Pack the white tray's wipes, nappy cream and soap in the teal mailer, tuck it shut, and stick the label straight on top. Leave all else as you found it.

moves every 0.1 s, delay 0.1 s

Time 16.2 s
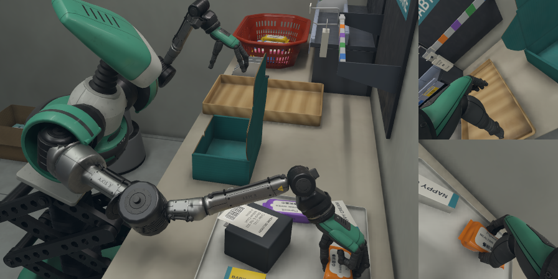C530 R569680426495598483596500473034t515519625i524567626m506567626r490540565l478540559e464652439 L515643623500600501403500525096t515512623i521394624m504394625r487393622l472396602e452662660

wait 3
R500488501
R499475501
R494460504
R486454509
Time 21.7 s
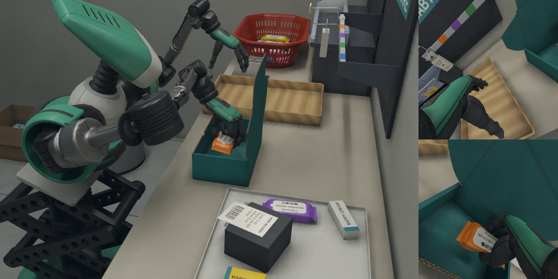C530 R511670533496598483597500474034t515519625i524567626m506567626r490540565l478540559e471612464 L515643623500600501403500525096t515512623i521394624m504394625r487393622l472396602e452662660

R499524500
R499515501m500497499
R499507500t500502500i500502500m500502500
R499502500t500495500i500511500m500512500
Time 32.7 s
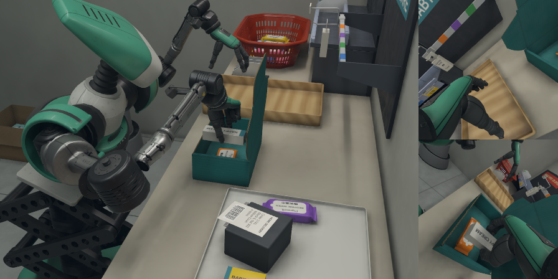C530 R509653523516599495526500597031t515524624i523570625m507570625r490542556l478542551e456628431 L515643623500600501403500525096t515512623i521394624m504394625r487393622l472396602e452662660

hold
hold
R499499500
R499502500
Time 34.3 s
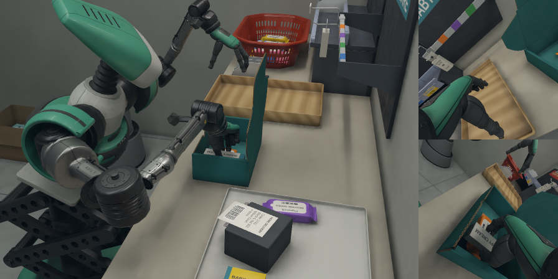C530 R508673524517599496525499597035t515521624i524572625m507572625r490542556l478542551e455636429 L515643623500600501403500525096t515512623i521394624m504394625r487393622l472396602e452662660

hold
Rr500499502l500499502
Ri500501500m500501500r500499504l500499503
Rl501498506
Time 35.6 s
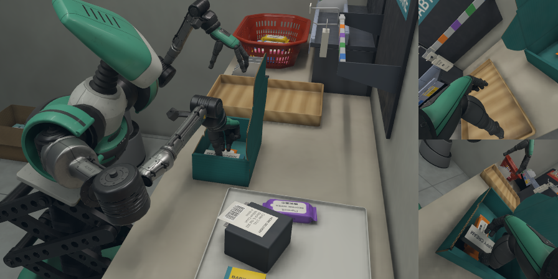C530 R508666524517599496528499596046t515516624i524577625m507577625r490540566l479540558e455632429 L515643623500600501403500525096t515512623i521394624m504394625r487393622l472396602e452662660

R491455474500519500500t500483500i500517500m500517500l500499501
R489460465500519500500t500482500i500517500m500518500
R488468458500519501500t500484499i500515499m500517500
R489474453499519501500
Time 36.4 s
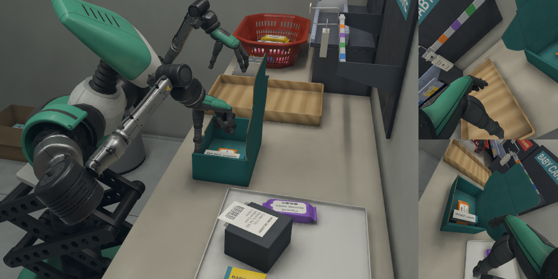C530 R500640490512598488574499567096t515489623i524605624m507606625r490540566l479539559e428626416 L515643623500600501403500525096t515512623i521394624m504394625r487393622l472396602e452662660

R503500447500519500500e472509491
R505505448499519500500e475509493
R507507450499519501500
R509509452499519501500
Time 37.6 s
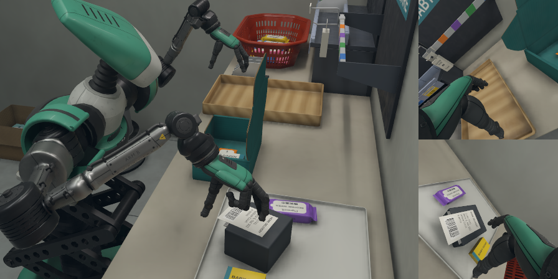C530 R512651429497599484599501489096t515488623i524605624m507606625r490540566l479539559e414634412 L515643623500600501403500525096t515512623i521394624m504394625r487393622l472396602e452662660

R511513467499514500500e504499500
R507509477499509499500
R504503488499504499500
hold
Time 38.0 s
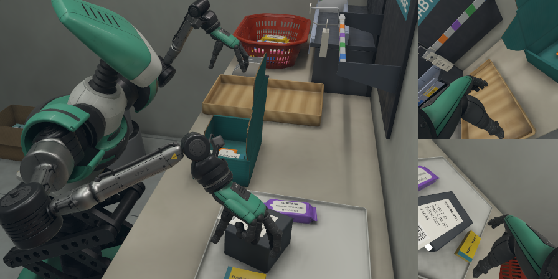C530 R516656417495599484596500472096t515488623i524605624m507606625r490540566l479539559e416634412 L515643623500600501403500525096t515512623i521394624m504394625r487393622l472396602e452662660

R500500500
hold
R500501500
R501510500
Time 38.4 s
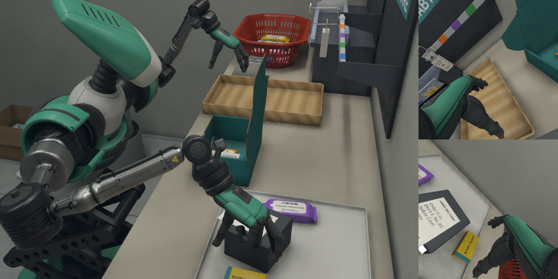C530 R516656416495599484596500471096t515488623i524605624m507606625r490540566l479539559e416634412 L515643623500600501403500525096t515512623i521394624m504394625r487393622l472396602e452662660

R501520500
R501532500
R501539500
R500539500
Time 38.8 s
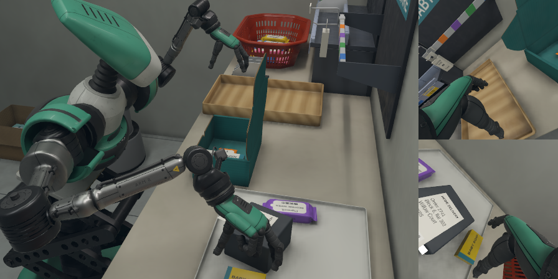C530 R517664416495599484596500471096t515488623i524605624m507606625r490540566l479539559e414636412 L515643623500600501403500525096t515512623i521394624m504394625r487393622l472396602e452662660

R499534500
R499524500
R500515500
R500507500
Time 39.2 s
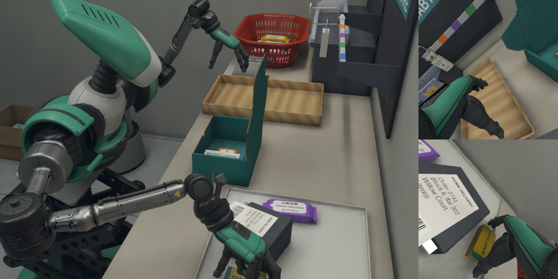C530 R517679416495599484596500471096t515488623i524605624m507606625r490540566l479539559e412640411 L515643623500600501403500525096t515512623i521394624m504394625r487393622l472396602e452662660

hold
hold
Rt500504501i500494501m500498500
Rt500510501i500488501m500492500
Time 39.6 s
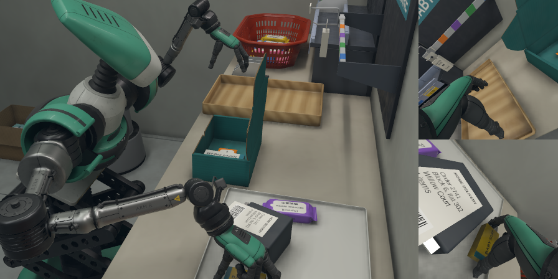C530 R517681416495599484596500471096t515489623i524605624m507606625r490540566l479539559e412640411 L515643623500600501403500525096t515512623i521394624m504394625r487393622l472396602e452662660

Rt500514501i500486501m500488500
Rt500503501i500495500m500488500
Rt501501502i500499501m500501500
Rt501507503i499496501m499500500r500501499l500500499
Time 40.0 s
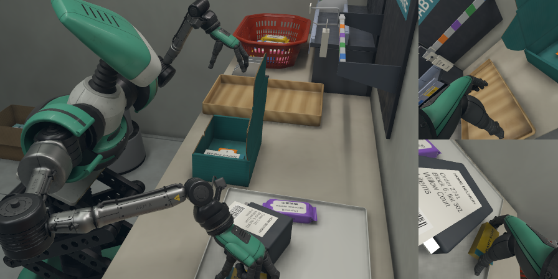C530 R517680416495599484596500471087t514494624i524596625m507596625r490540566l479539559e412640411 L515643623500600501403500525096t515512623i521394624m504394625r487393622l472396602e452662660

Rt500506502r500500497l501501498
Rt500506501i500496500m500498500l501500497
Rt500505501i500495500m500497500r500500497l501500497
Rt501507501r500500497
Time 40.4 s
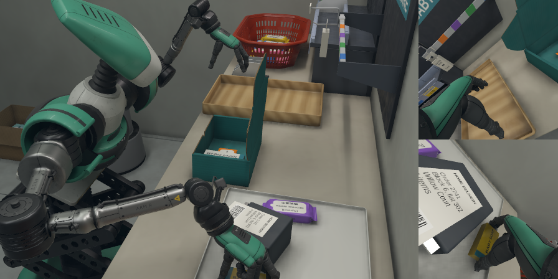C530 R517681416495599484596500471081t515498626i524594625m506595625r490540562l479539556e412640411 L515643623500600501403500525096t515512623i521394624m504394625r487393622l472396602e452662660

Rt501508501i500493501m500497500r500500497l500500498
R500498501t501509501i500493501m500496500r500500497l500501498
R500488500t500510501i499491501m500495500l500501498
R500475501r500501498l500501498
R499461504t500510500r499501498l500501498
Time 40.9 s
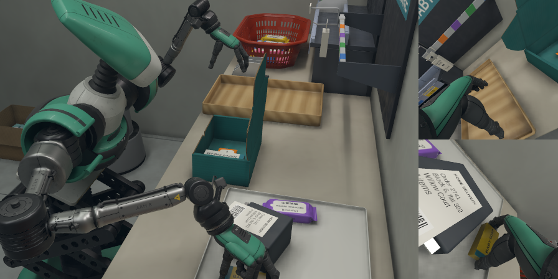C530 R517678415495599484596500471079t515500626i524593626m506594625r491540559l479540554e413639412 L515643623500600501403500525096t515512623i521394624m504394625r487393622l472396602e452662660

R499453509e508487501
R497450517
R495452525500499500500t501512501i500490500m500495500r500501498l500501499
R494459535
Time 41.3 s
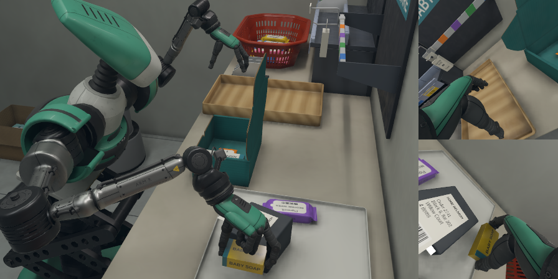C530 R516659421495599484596500471078t515500625i524593626m506593625r490541558l478541552e416634412 L515643623500600501403500525096t515512623i521394624m504394625r487393622l472396602e452662660

R493465541
R491472547
R490477550t501513501r500502499e516485507
R490482552501499500500e517483508
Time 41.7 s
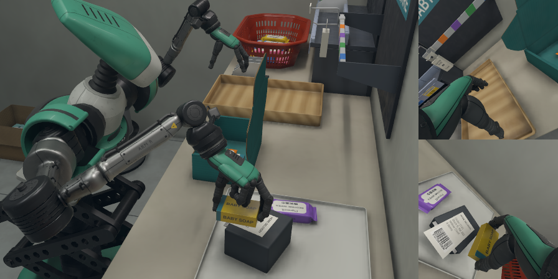C530 R513646436495598483596500471078t515499625i524592625m506593626r490542556l478542551e421631413 L515643623500600501403500525096t515512623i521394624m504394625r487393622l472396602e452662660

R489486553
R489492554
R489493554
R488497555501499501500
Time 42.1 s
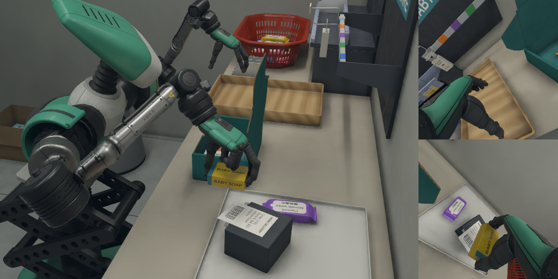C530 R508640461496598483596499472078t515500625i524592625m506593626r490543556l478542551e432623418 L515643623500600501403500525096t515512623i521394624m504394625r487393622l472396602e452662660

R487499555e526483517
R488500554e527482520
R488501555500499500500e524476523
R491502555e524473528
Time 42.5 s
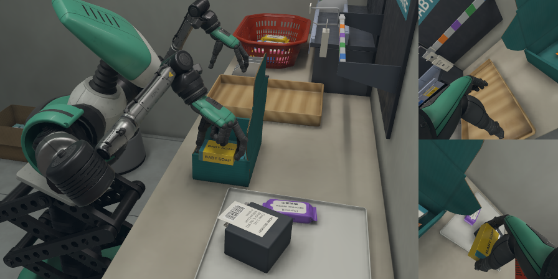C530 R503640481495599483596500473078t515500625i524592625m506593626r490543556l478542551e441617424 L515643623500600501403500525096t515512623i521394624m504394625r487393622l472396602e452662660

R494501555501499500500e526475534
R500504555501499501500e530482537
R505505555e531486541
R508506554501499500500e529489544
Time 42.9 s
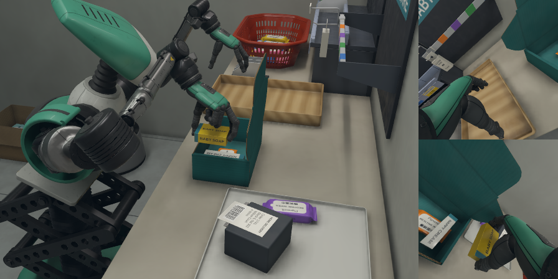C530 R502641507495598483597500474078t515500625i524592625m506593626r490543556l478542551e456606442 L515643623500600501403500525096t515512623i521394624m504394625r487393622l472396602e452662660

R510508554501499500500e527494544
R513510553e523494547
R515511552500499500500e515488549
R516512552e512491549
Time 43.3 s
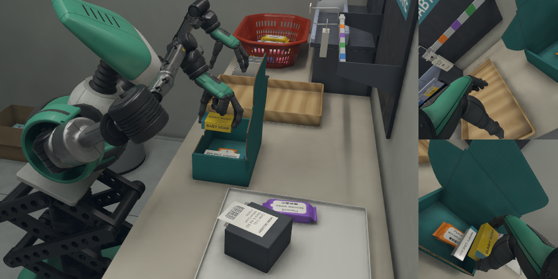C530 R506645527495598483597501475078t515500625i524592625m506593626r490543556l478542551e464604457 L515643623500600501403500525096t515512623i521394624m504394625r487393622l472396602e452662660

R517512551e512498549
R518514549e512506548
R519514545e509509545
R515511534
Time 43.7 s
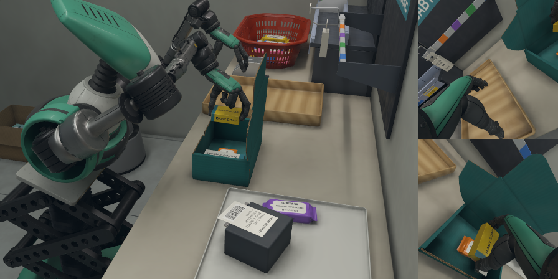C530 R514651551495598483597501475078t515500625i524592625m506593626r490543556l478542551e470603484 L515643623500600501403500525096t515512623i521394624m504394625r487393622l472396602e452662660

R510507523
R506502511
R502500503
hold
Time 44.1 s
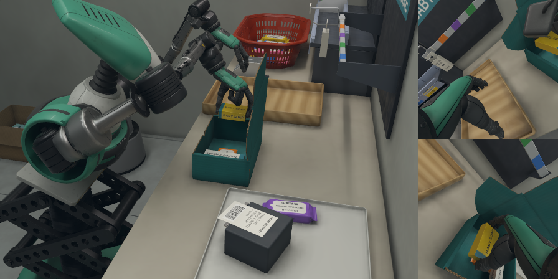C530 R517654559495598483597500475078t515500625i524592625m506593626r490543556l478542551e471605491 L515643623500600501403500525096t515512623i521394624m504394625r487393622l472396602e452662660

hold
hold
R497511499501501500500
R494525498501502500500
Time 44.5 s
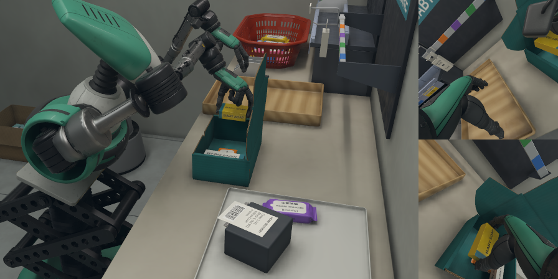C530 R517654559496599483597500475078t515500625i524592625m506593626r490543556l478542551e471606490 L515643623500600501403500525096t515512623i521394624m504394625r487393622l472396602e452662660

R495538498500502500500
R498543499e513527498
R499541500e515534498 Le500500500
R500535500e512531499
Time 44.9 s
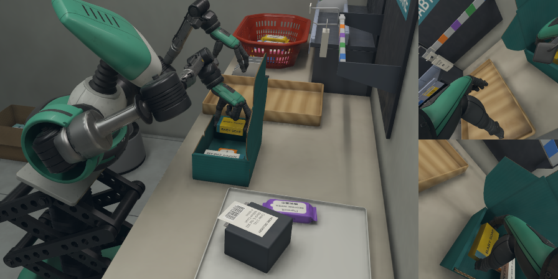C530 R516671559495599484596500473078t515500625i524592625m506593626r490543556l478542551e476616489 L515643623500600501403500525096t515512623i521394624m504394625r487393622l472396602e452662660

R499524500e507520501
R499516500t501510501i499493501m500497500e504513500
R499507500t500503500i500498500m500499500e502507499
Rt500499500i500501500m500501500
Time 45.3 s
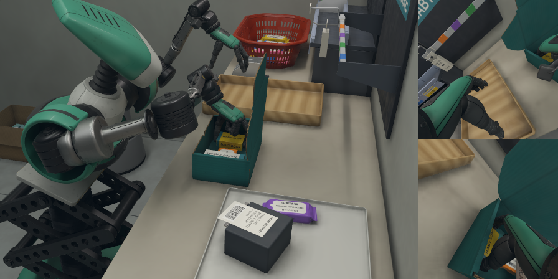C530 R516680559496599484596500473078t515499625i524592626m506593626r490543556l478542551e478623489 L515643623500600501403500525096t515512623i521394624m504394625r487393622l472396602e452662660

Rt500499500i500501500m500501500
R500499500t500498500i500502500m500502500
Rt500498500i500502500m500503500
Ri500502500
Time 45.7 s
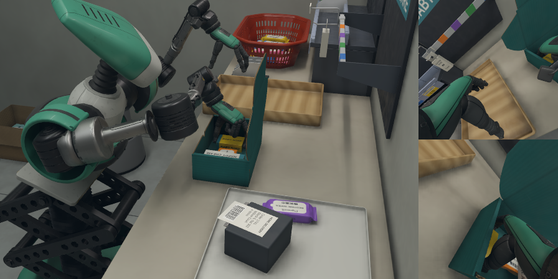C530 R516680559496599484596500473082t515497625i524594625m506594626r490543556l478542551e478623489 L515643623500600501403500525096t515512623i521394624m504394625r487393622l472396602e452662660

Ri500503500m500503500r500499501l500499501
Ri500504500m500503500r500499502l500500503
Rr500498506l501498505
Rr500499504l500499503
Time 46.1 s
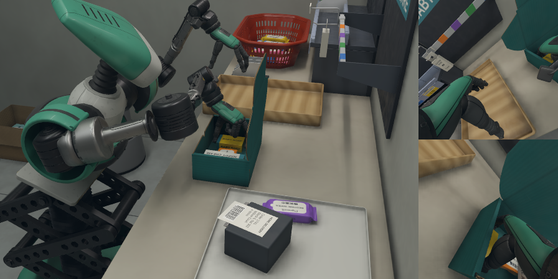C530 R516680559496599484596500473088t515496625i524599625m506599626r490542558l478541554e478623489 L515643623500600501403500525096t515512623i521394624m504394625r487393622l472396602e452662660

Rt500499500r500498506l501497504
Rr500499505
R500498500l501499503
R500488500
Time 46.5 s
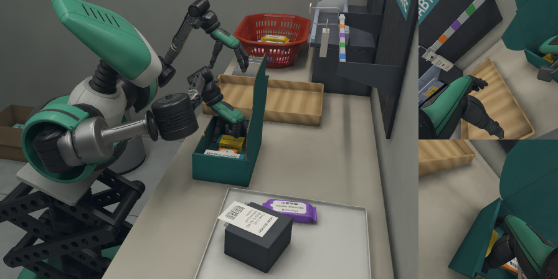C530 R516680559496599484596500473089t515495625i524599625m506599626r490540564l479538558e478623489 L515643623500600501403500525096t515512623i521394624m504394625r487393622l472396602e452662660

R500476499r500500501
R499468499500499500500l500501501
R498462498500496500500t500501500i499497500m500498500e495482495
R496456494500491500500t500503500i499495500m500496500e489470488
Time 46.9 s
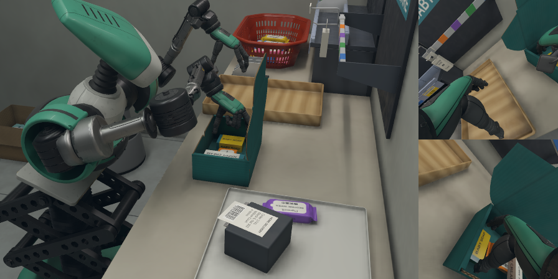C530 R516668558496599484597500476089t515495625i524598625m506599626r490540566l479539559e477618487 L515643623500600501403500525096t515512623i521394624m504394625r487393622l472396602e452662660

R491451489500486500500t500503500m500496500e483461478
R485451481500482499500t500503500i500496500m500496500e480463467
R481455474500481499500t500503500i500496500m500495500e481475456
R480461466500482500500
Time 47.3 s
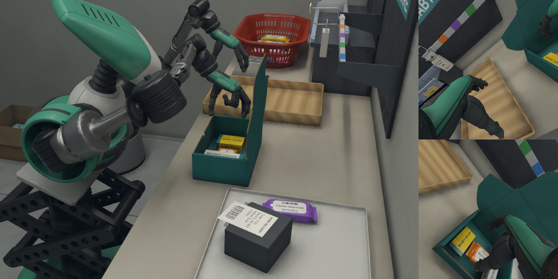C530 R510648551501599483600499499079t515499625i523592625m506593626r490540566l479539560e469603474 L515643623500600501403500525096t515512623i521394624m504394625r487393622l472396602e452662660

R481466461500483500500t500503500
R482470456500483500500
R484473453499483500500t500499500
R487477451499483500500t500504500i500497500m500497499r500500499l500500499e475512447
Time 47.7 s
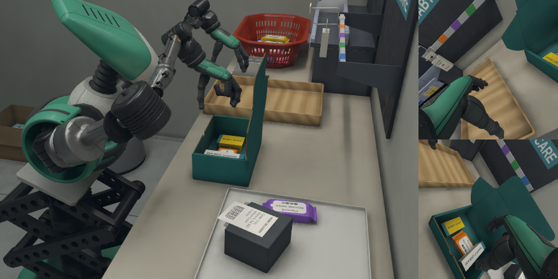C530 R503635534505599484597499524074t515501625i523591625m506591626r490540566l479539560e461605452 L515643623500600501403500525096t515512623i521394624m504394625r487393622l472396602e452662660

R492479450500483501500t500499500i501500500m500500499r500500501l500499500e475518451
R496481448500483501500t500504500i500498500m500498500r499500500l500500499e477525456
R501483447499483500500t500500499i500502500m500502500r500500501l500500501
R506485446499483500500
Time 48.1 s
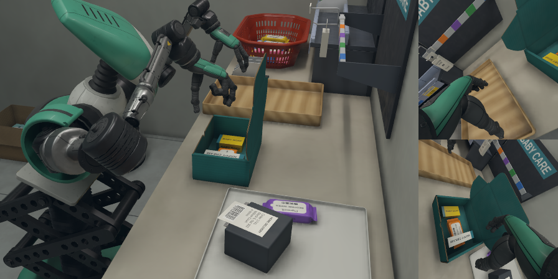C530 R500628515508599485589499545071t515503625i524589625m506589625r490540566l478539559e453611436 L515643623500600501403500525096t515512623i521394624m504394625r487393622l472396602e452662660

R510488447499483500500
R516492448499483500500
R522495450499482500500
R528500453499481500500e493515491
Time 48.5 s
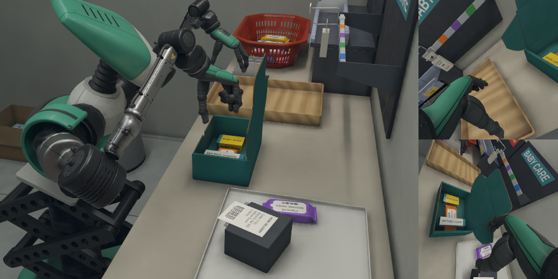C530 R507623491512599488572500569073t515503624i524591625m506591625r490540566l478539560e443623423 L515643623500600501403500525096t515512623i521394624m504394625r487393622l472396602e452662660

R533506457499481500500
R537513464499482499500
R540520471499482499500
R541527479499482499500
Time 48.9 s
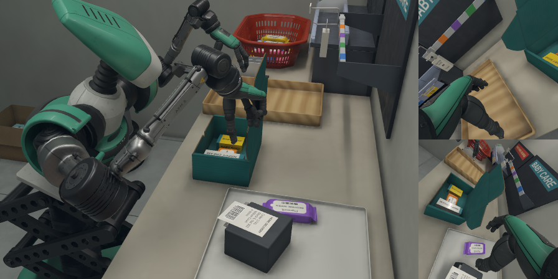C530 R522628475515599492551500586073t515503624i524591625m506591625r490540566l478539560e446629424 L515643623500600501403500525096t515512623i521394624m504394625r487393622l472396602e452662660

R541532486499483500500
R539537494499484500500e523510516
R537540499500485499500
R533541504500487499500
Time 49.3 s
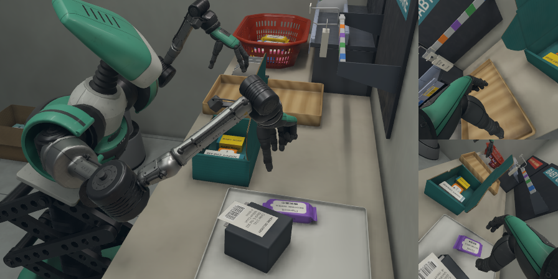C530 R537641472515599495532500595073t515503624i524591625m506591625r490540566l478539560e454633428 L515643623500600501403500525096t515512623i521394624m504394625r487393622l472396602e452662660

R529540507499489499500
R521531508499492499500
R513520506500495499500
R505509503
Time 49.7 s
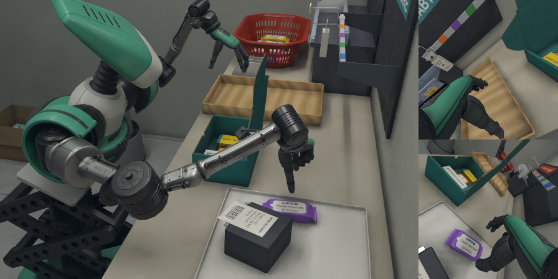C530 R549656475517599498517500599073t515503624i524591625m506591625r490540566l478539560e464638437 L515643623500600501403500525096t515512623i521394624m504394625r487393622l472396602e452662660

R501503501
hold
hold
R499508500
R498519501
